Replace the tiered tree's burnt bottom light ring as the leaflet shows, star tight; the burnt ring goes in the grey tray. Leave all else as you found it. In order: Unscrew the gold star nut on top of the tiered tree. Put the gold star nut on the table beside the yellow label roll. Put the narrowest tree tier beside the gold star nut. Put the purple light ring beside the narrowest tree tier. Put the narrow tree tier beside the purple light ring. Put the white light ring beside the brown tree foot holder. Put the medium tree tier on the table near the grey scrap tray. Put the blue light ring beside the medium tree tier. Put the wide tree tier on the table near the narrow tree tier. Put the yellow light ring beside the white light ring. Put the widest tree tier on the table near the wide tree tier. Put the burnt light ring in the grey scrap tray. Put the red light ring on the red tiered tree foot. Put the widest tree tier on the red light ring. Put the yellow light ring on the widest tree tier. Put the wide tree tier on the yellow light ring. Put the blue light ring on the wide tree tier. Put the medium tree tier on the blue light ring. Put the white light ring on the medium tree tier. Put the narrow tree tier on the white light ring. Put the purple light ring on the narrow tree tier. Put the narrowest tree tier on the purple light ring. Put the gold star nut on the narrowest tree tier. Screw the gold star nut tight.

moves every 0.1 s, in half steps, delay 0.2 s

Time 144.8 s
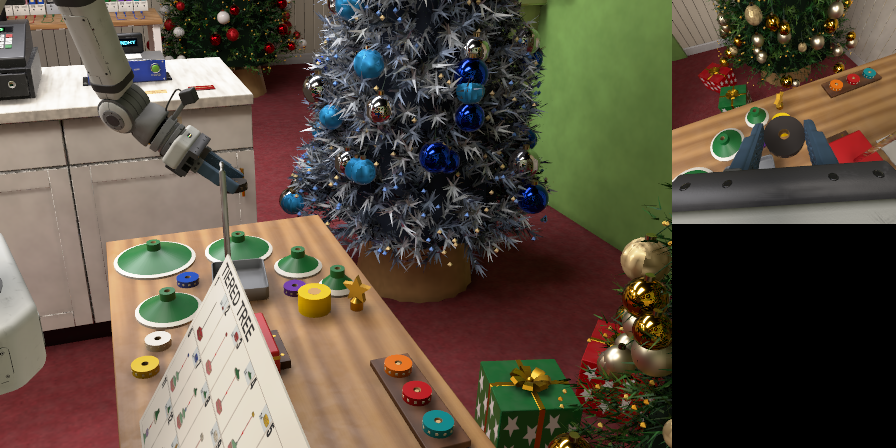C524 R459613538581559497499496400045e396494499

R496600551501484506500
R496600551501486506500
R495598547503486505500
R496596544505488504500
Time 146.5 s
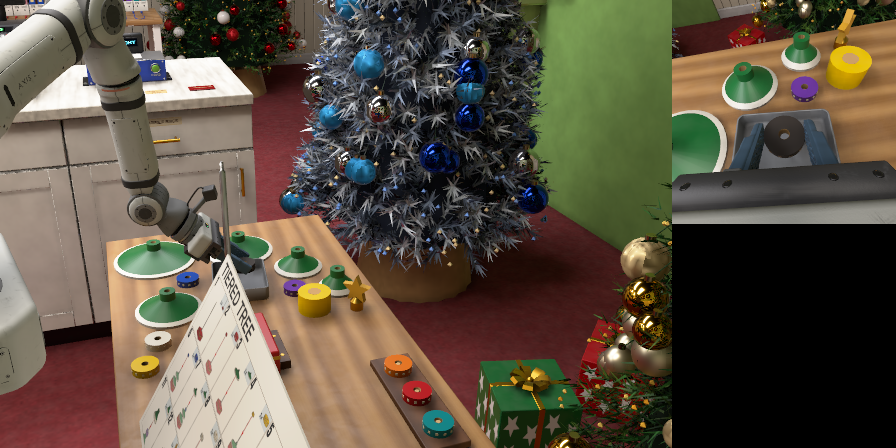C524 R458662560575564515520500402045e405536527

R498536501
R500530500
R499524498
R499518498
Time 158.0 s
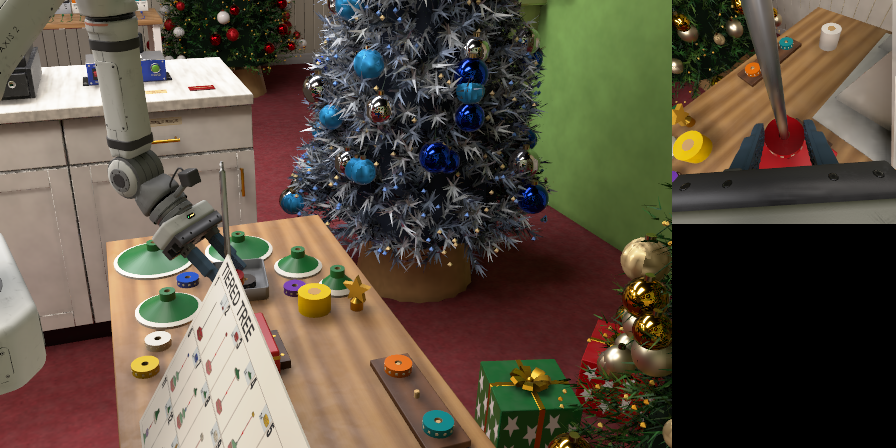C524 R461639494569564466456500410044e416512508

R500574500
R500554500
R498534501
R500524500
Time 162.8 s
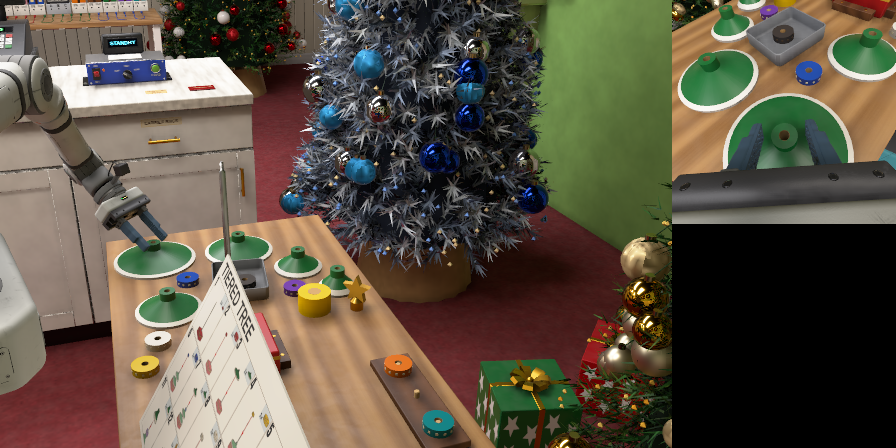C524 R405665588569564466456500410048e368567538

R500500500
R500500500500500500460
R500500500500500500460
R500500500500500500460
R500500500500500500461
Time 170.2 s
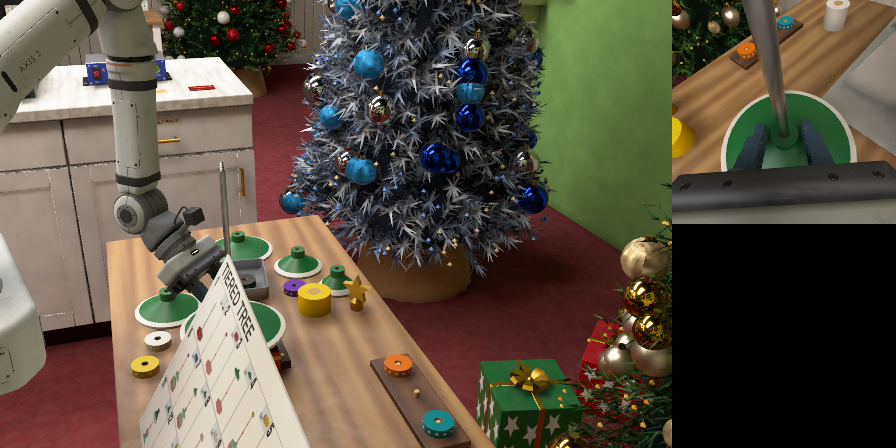C524 R461650494568565466456500410039e419520512

R484488508
R467478515
R448468522
R437470519500502500500
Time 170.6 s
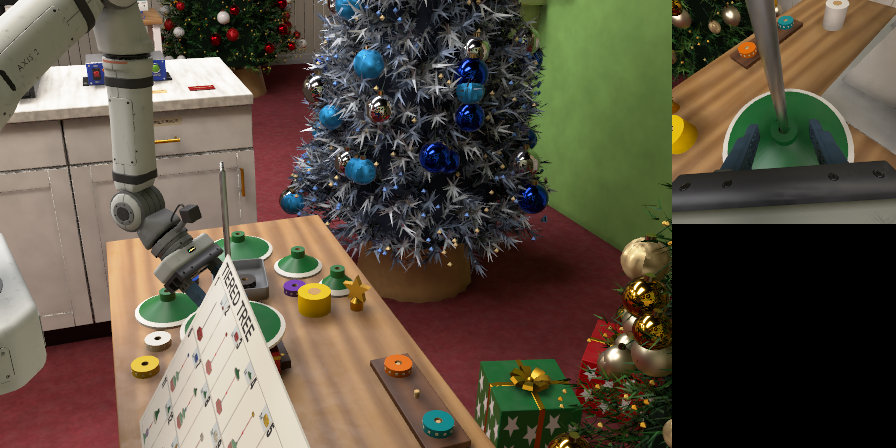C524 R458648496568565466456500410064e415518513

R431482509500506500500
R428506489500512500500
R424530471500518500500
R424546459500520500500
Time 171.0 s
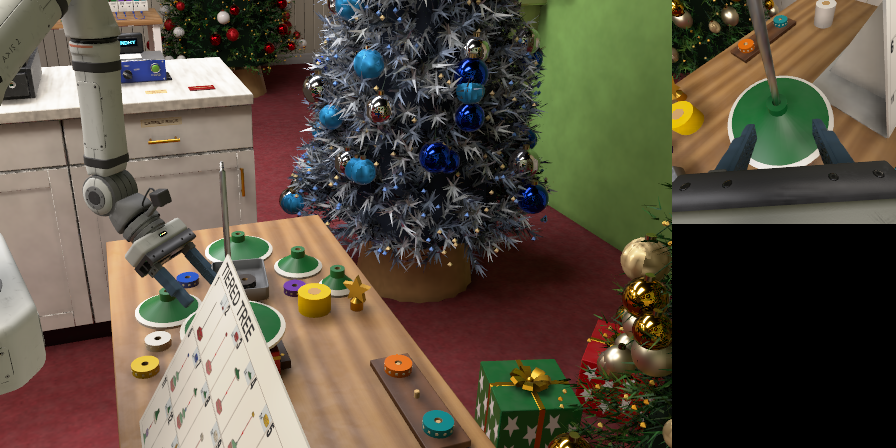C524 R445644498568564465453500412064e405514515

R428554457500520500500
R437558461498518501500
R448564468498516501500
R466560478500512500500
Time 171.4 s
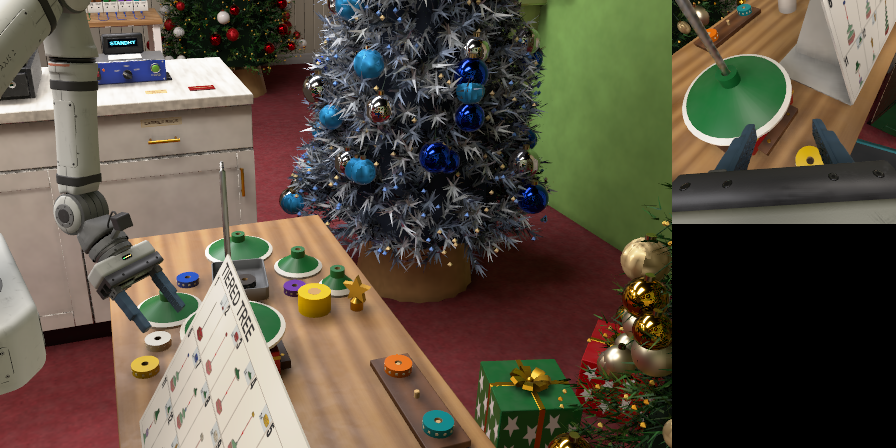C524 R430654491563564456442501419064e395522523

R484548489
R495530496
hold
R500502500
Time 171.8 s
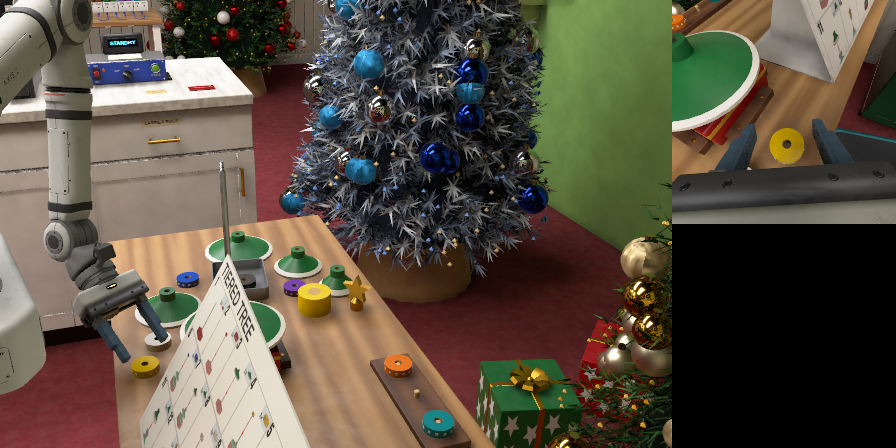C524 R424665487560564451436500423064e391536530

hold
hold
R500508500
R500518500
R500526500
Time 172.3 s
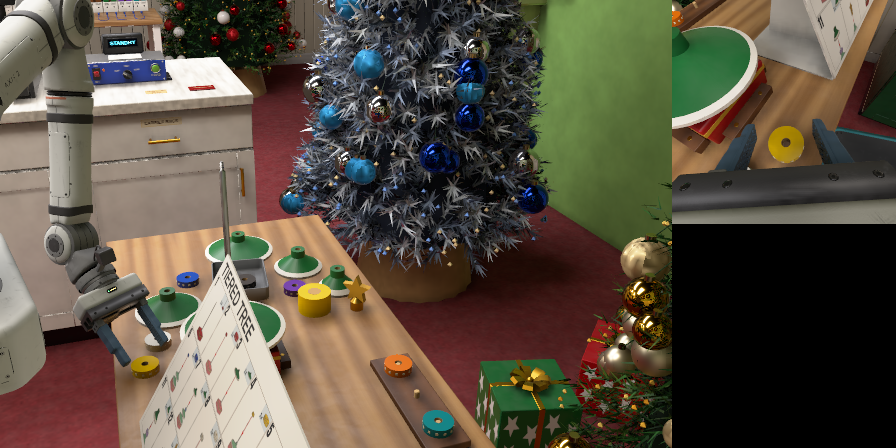C524 R424666487559564451436500423064e391537531

R500530500501500502500
R500526500
R499520498
hold
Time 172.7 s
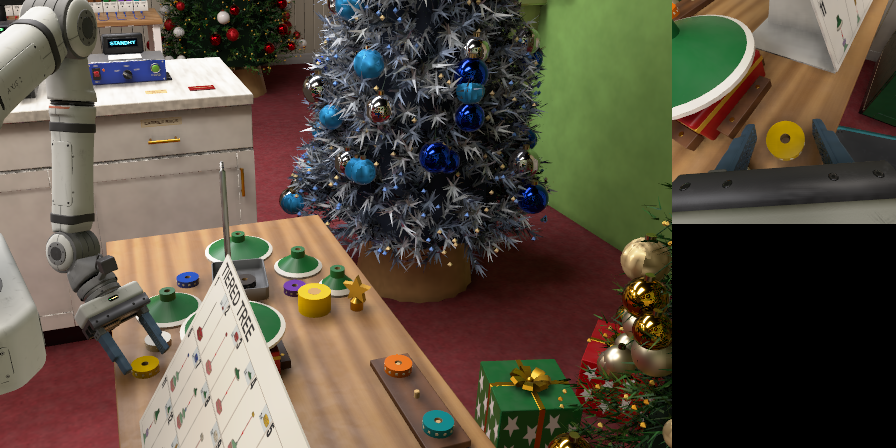C524 R424672487559564451436500423064e392543533

hold
hold
R500500500500500500460
R500500500500500500460
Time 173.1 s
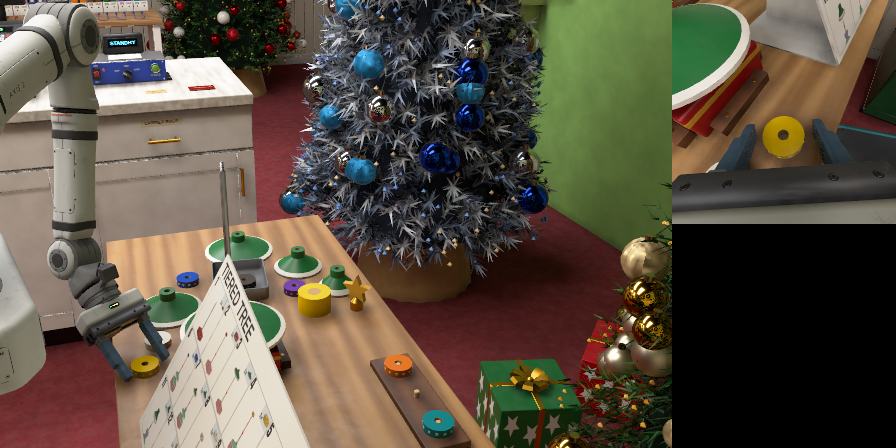C524 R424673487559565451436500423064e392545533

R500500500500500500460
R501500502500500500460
R500500500500500500460
R500500500500500500490
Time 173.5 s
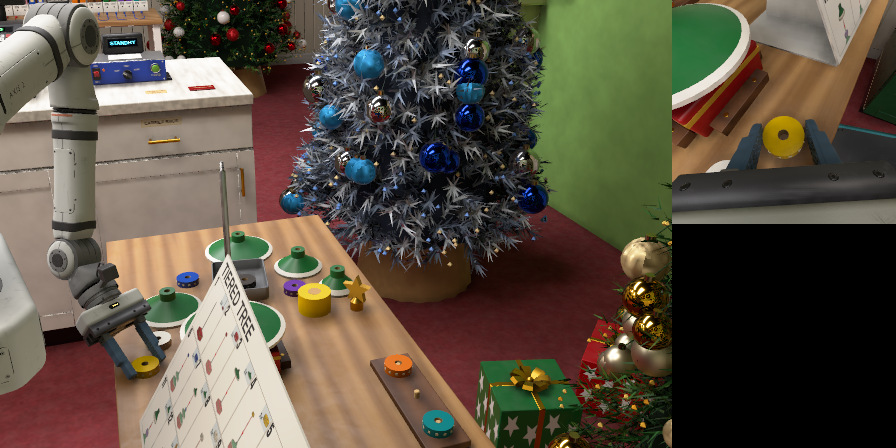C524 R424673487559565451436500423045e392545533

R500492500500500500490
R500476500500500500490
R500448500
R503420501
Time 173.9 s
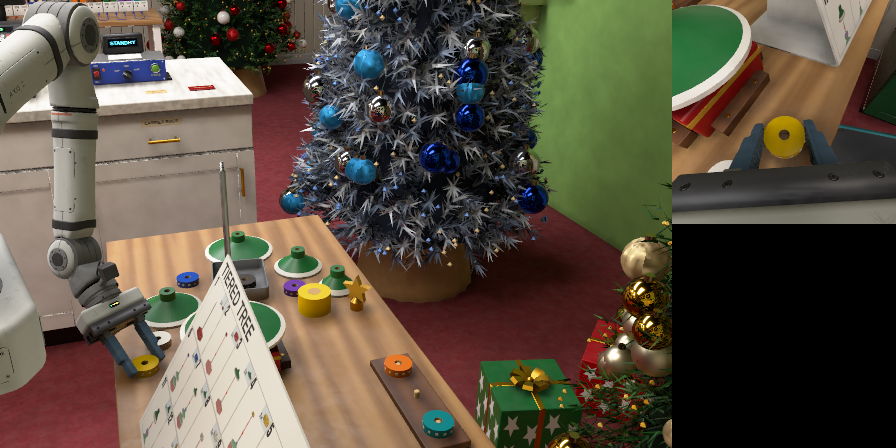C524 R424671487559565451436500423044e391543533

R505400501500498500500
R513392502500496500500
R518390503499494498500
R524390504499494498500
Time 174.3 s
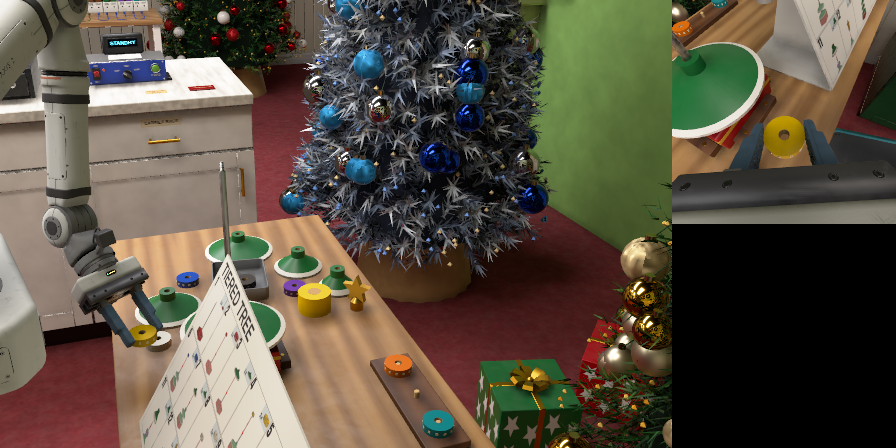C524 R425652487559565453438500422045e391522524

R526390505499494498500
R527390507499494498500
R527390507497492499500
R528390504498492501500
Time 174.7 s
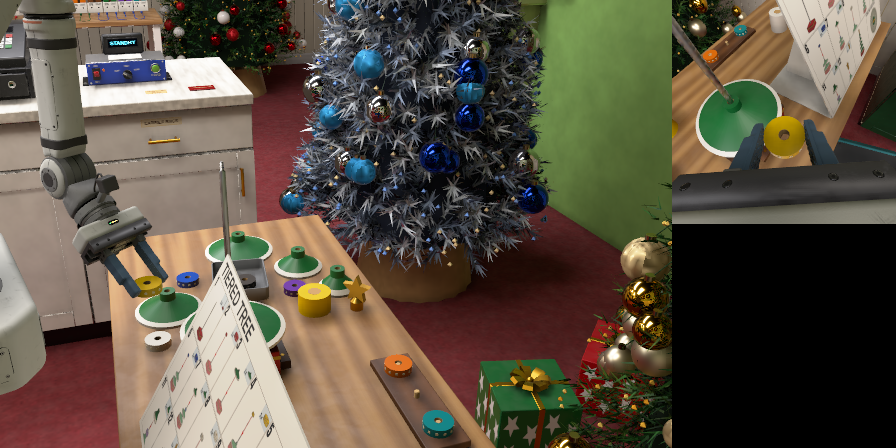C524 R429633488562565455441500419045e391505512

R528390504500492500500
R529390506499492498500
R527390507499492498500
R527390507499494498500
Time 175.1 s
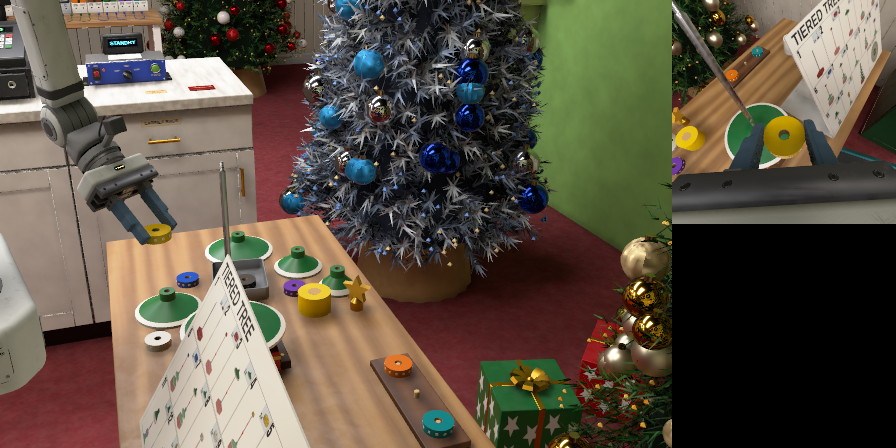C524 R435610489564565459446500416045e389485489

R532390507499492498500
R538394510499492498500
R548410511500492500500
R561432512500494500500
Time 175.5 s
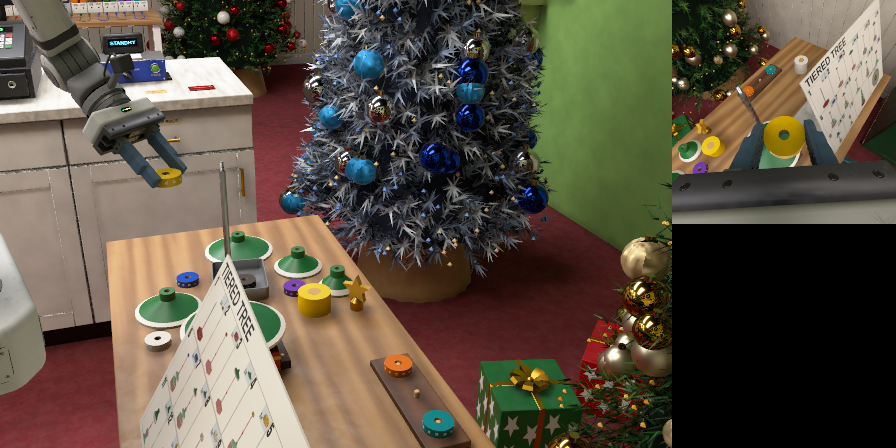C524 R442585490566565463451500413045e383473460

R571464513499494498500
R575496516
R559520513499496498500
R533532508
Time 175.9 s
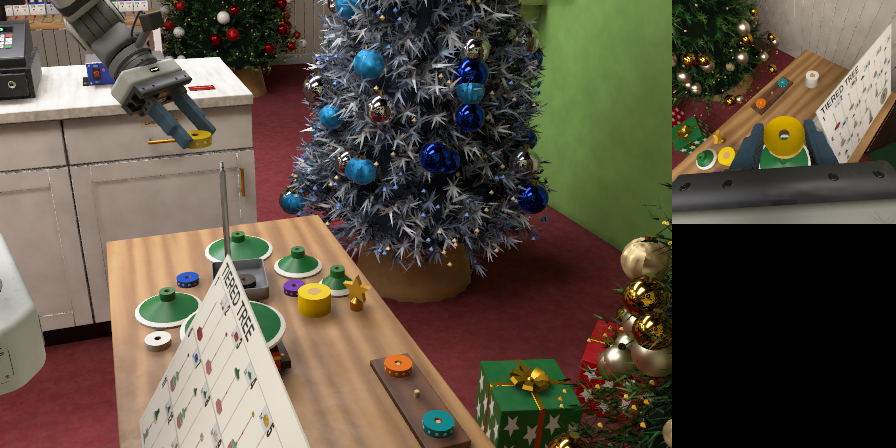C524 R454575492568565465454500411045e383472455

R511528503502498499500
R501514502
R500504500
hold
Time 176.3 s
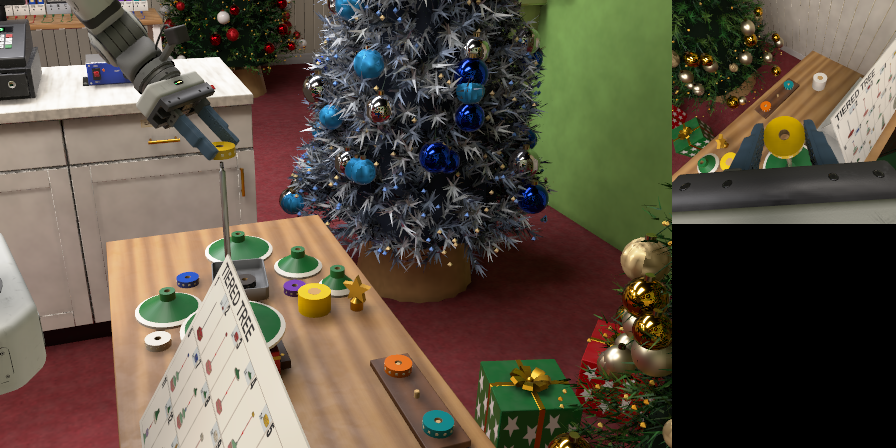C524 R461581493569564466456500410044e388474461

hold
R500510500
R500522500
R501532502
R501540502
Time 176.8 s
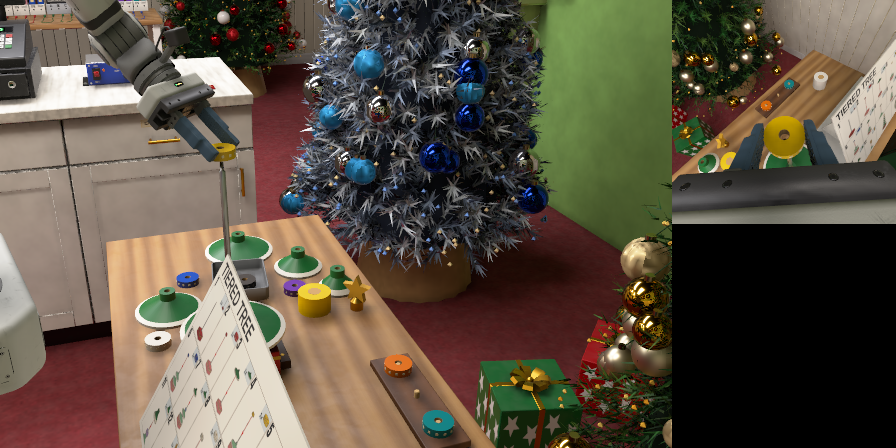C524 R461582493569564466456500410044e388474462

R500558500
R500578500
R500594500
R500602500
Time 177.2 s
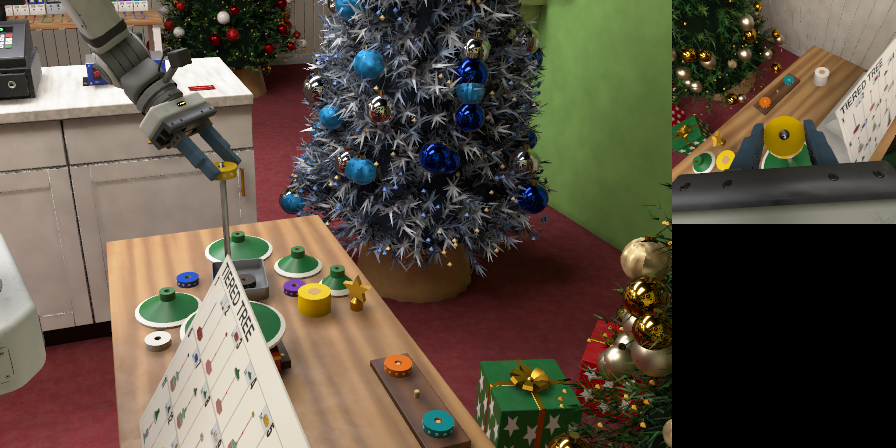C524 R461592494569564466455500410044e395478472

R500604500
R500602500
R498602501
R498602501
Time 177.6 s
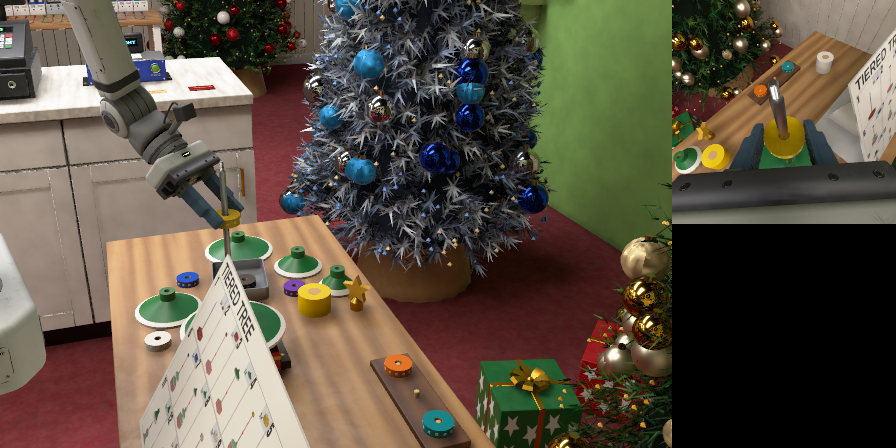C524 R461614494568564466455500410044e405490490

R500602500
R500596500
R500574500
R498552501
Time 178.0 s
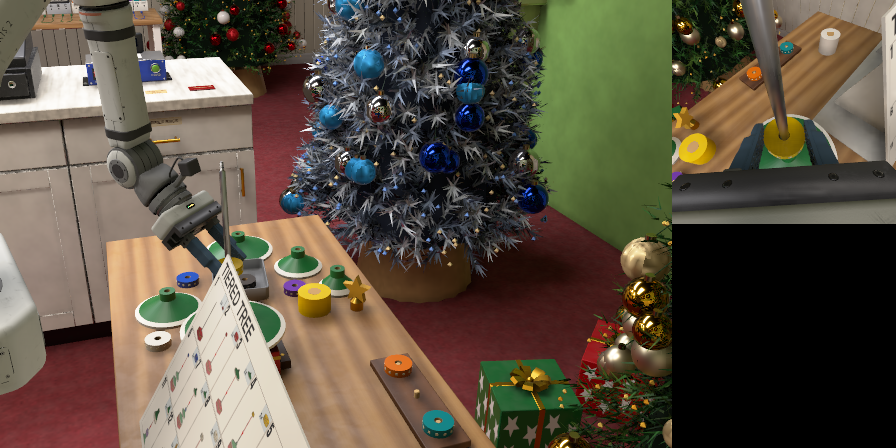C524 R461632494568564466455500410044e412503502

R498532501
R500522500
R500512500
hold
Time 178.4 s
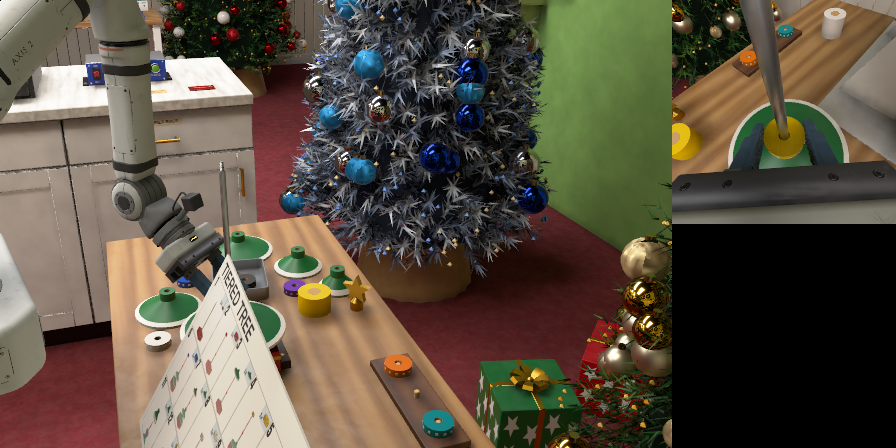C524 R461645494568565466455500410044e417515510

hold
R500502500500500500511
hold
hold
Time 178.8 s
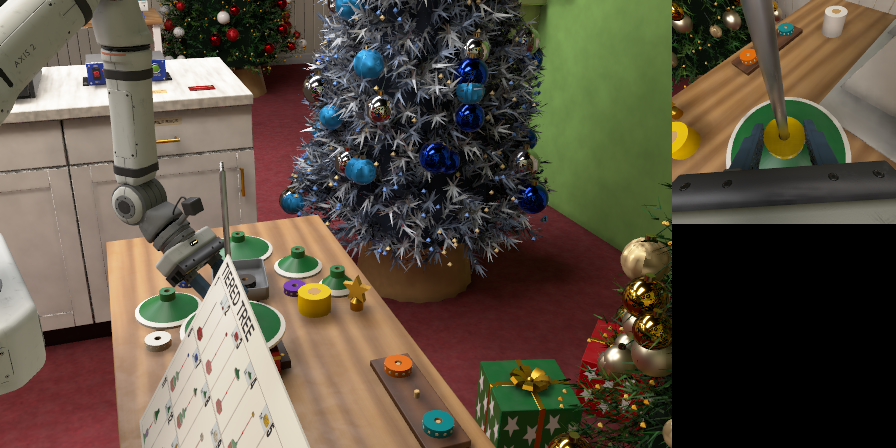C524 R461646494569564466456500410044e417516510

hold
R497498499500500500505
R487490505
R473482514
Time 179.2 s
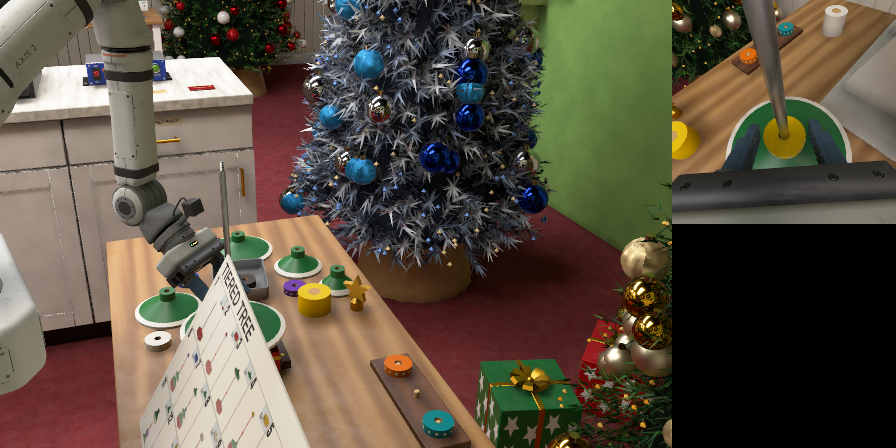C524 R461646494569564466456500410060e417516510

R455470522
R441464530
R446470551
R461484572500498500488
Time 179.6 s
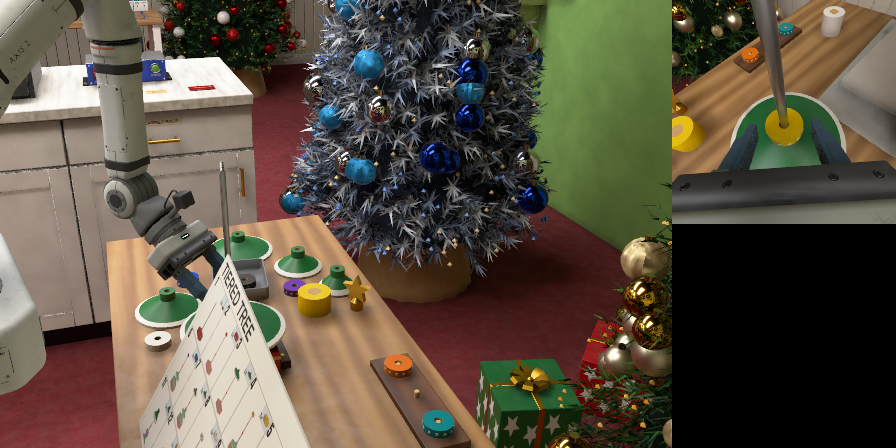C524 R454642497569564466456500410060e408511511

R482500590
R493510602501498502500
R500516609501496502500
R501516611
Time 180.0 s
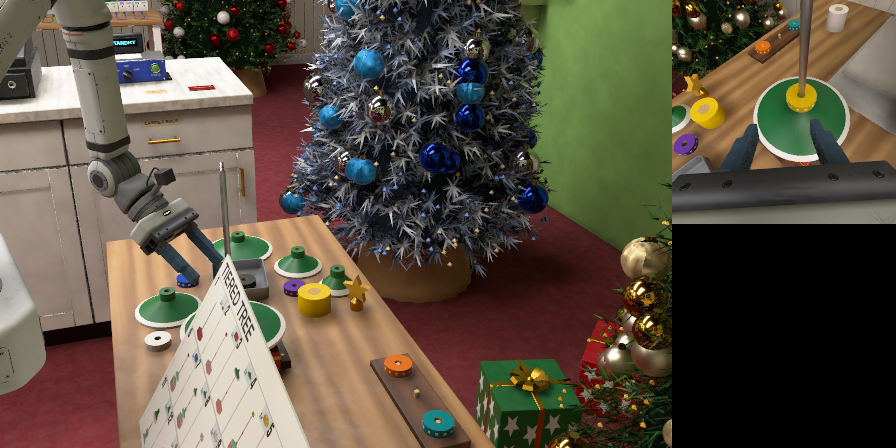C524 R448639511569564467457500410055e400511514

R501516611500496500500
R498518610
R500518609500496500500
R500516609
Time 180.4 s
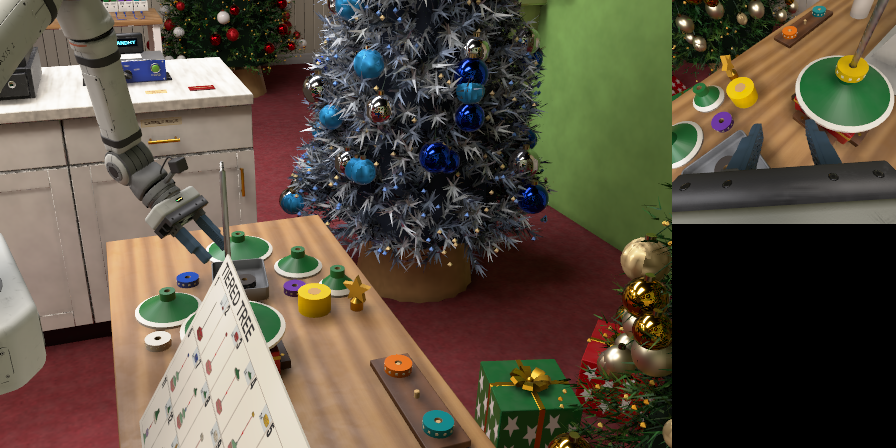C524 R449643537570564468459500409048e397521522

R501516611500496500500
R500516609502496499500
R500516609502496499500
R500516609502496499500
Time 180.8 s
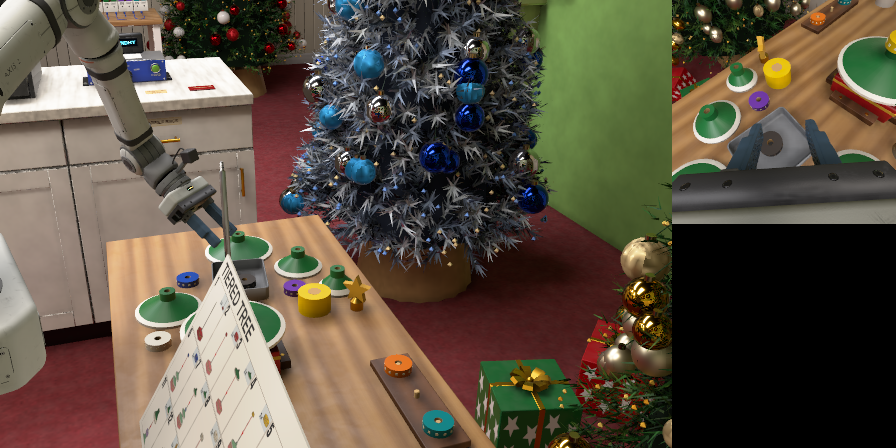C524 R449646560570564469460499408048e395534529

R500518609501494502500
R501520607
R501526599502496499500
R501534588
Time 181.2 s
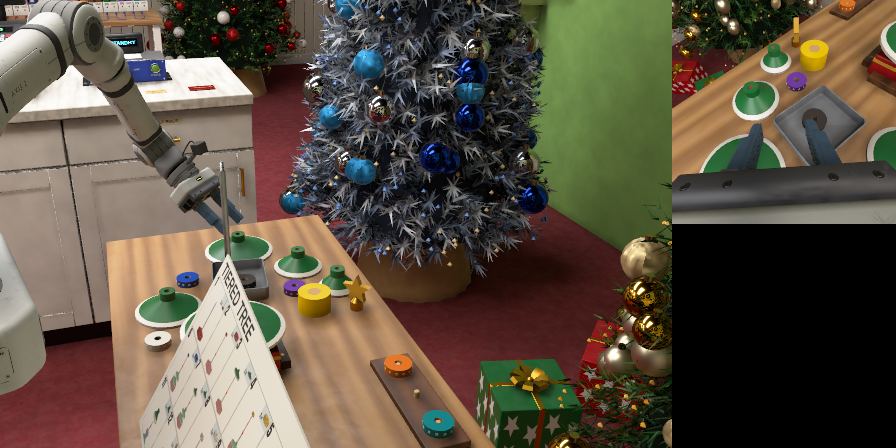C524 R450650583571565471463499407048e393551534

R500538558
R501534529500498500500
R502520511
hold
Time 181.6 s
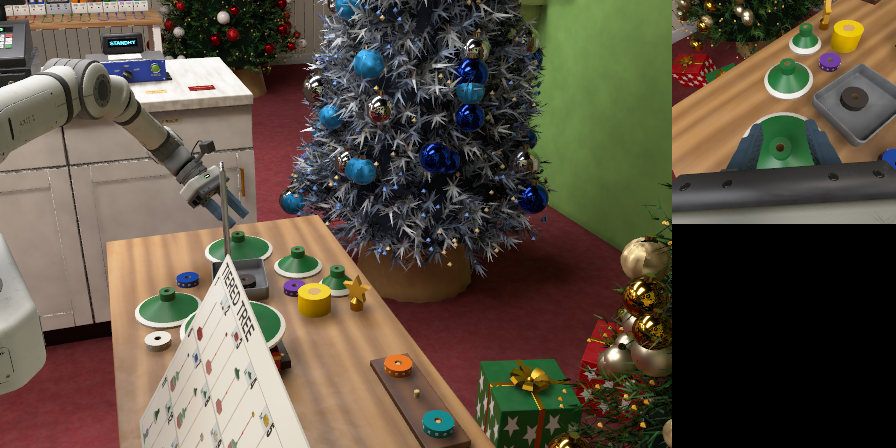C524 R450657598571564472464499407048e392573536

hold
hold
R500508500
R500518500
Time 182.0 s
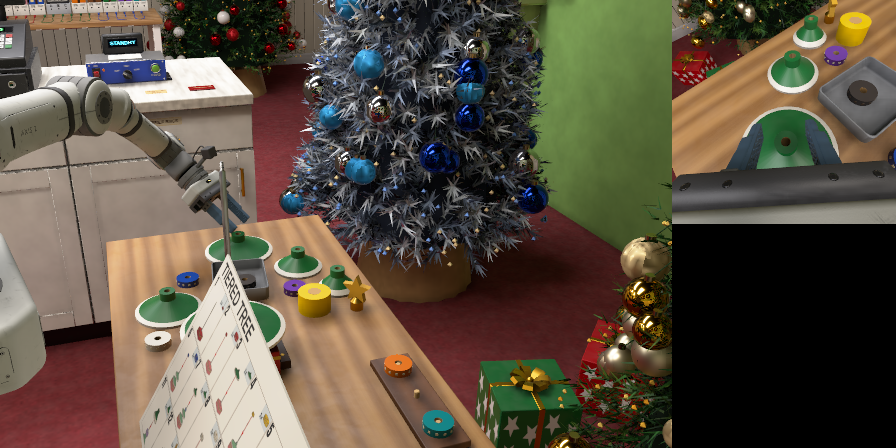C524 R451658599571564472464500407048e392574536

R502526499
R502528499
R500526500
R500520500
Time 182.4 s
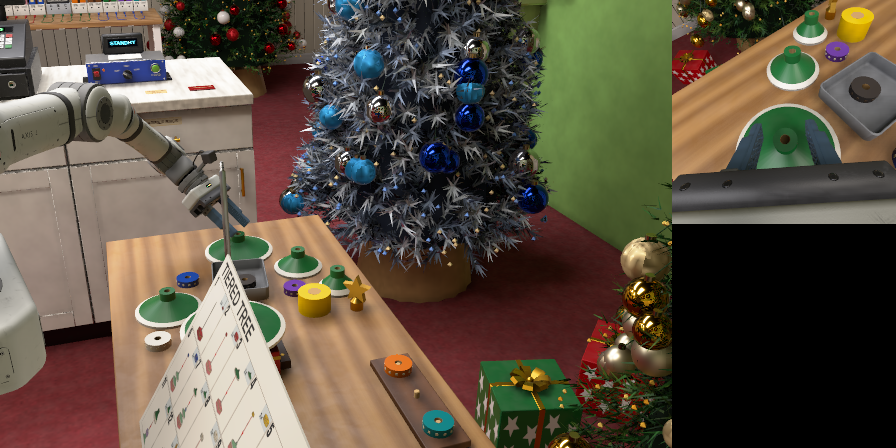C524 R451662599571564472464500407048e392578536

R500510500
hold
hold
R499500498502498499460
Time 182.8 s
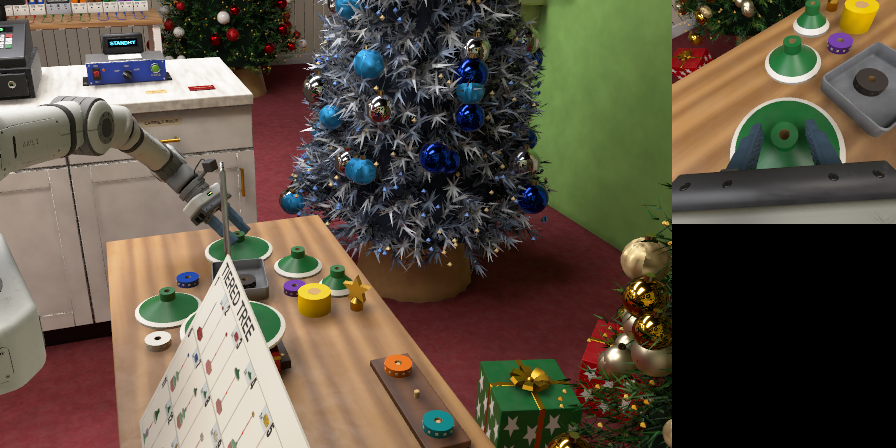C524 R451666599571564472464500407048e392583536

R499498498502498499460
R500498500500500500460
R500500500500502500461
R500502500500500500500
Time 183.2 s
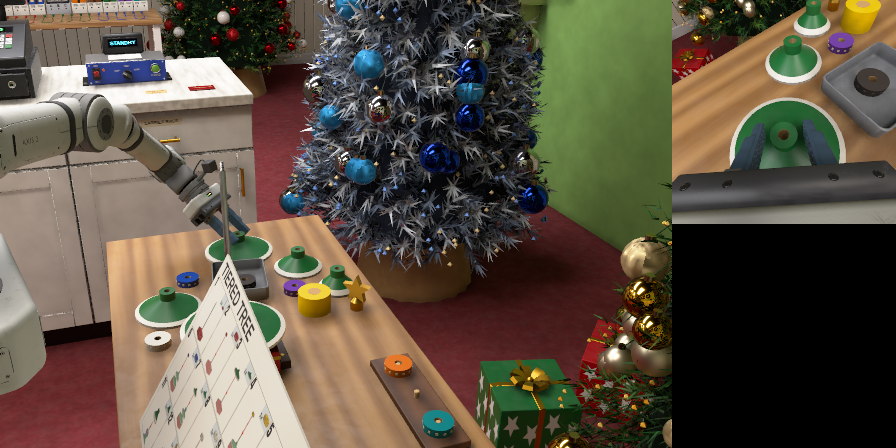C524 R451665599572564474465500406034e392582536

hold
R500498500
R500484500
R500464500
